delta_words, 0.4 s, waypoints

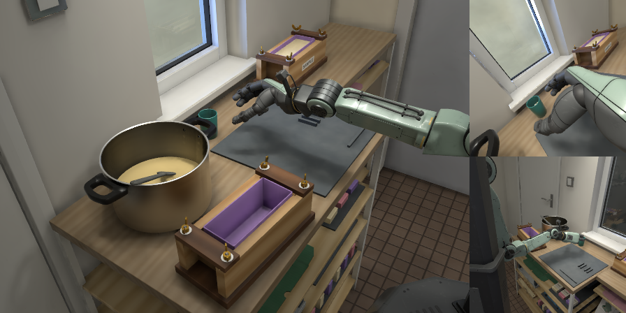R -12 587 998, -85 52 6, 7 -1 100, 79, tips 19 7 149, 31 105 150, 8 105 150, -13 49 80. Base. Camera 703, -3 60 80, 100 4 0

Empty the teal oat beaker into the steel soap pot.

R left 29 down 51 away 44 tipaway 1 cw 7 tipleft 11 open 1t500500500i500500500m500500500r500500500 B500500500
